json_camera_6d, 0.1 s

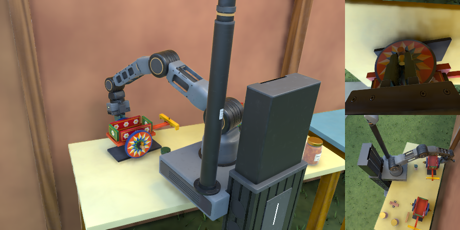R -247 38 1568, 10 97 24, 81 -22 54, 12. Base. Camera 1585, 4 -90 -44
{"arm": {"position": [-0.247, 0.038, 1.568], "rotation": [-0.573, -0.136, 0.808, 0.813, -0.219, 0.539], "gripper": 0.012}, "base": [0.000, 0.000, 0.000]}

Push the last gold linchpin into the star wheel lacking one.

{"arm": {"position": [-0.247, 0.038, 1.568], "rotation": [-0.573, -0.135, 0.808, 0.813, -0.219, 0.539], "gripper": 0.027}, "base": [0.000, 0.000, 0.000]}
